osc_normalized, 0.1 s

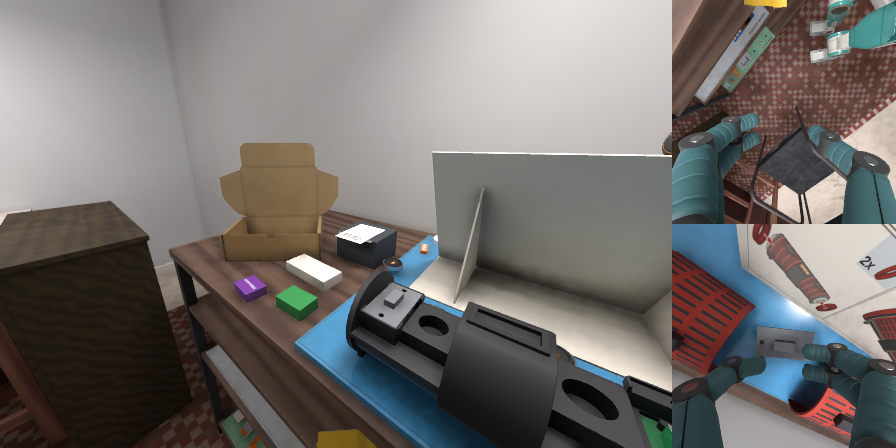R 466 -612 854, -1 1 -100, 24 97 1, 35, tips 0 -26 129, 12 25 130, -12 25 130. L 359 260 985, 0 0 -100, -99 15 0, 53, tips 0 36 146, 12 -35 146, -12 -34 147. Base. Head -9 19. Camera 200 -15 1083, 93 -15 -32, -16 -99 0

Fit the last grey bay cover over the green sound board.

[0.000, 0.000, -0.027, 0.000, 0.000, 0.000, 0.47, 0.000, 0.006, -0.001, 0.000, 0.000, 0.000, 0.000, 0.000, 0.000, 0.000, 0.000, 0.000, 0.000, 0.000, 0.000, 0.16, 0.000, 0.000, 0.000, 0.000, 0.000, 0.000, 0.000, 0.000, 0.000, 0.000, 0.000, 0.000, 0.000, 0.000]
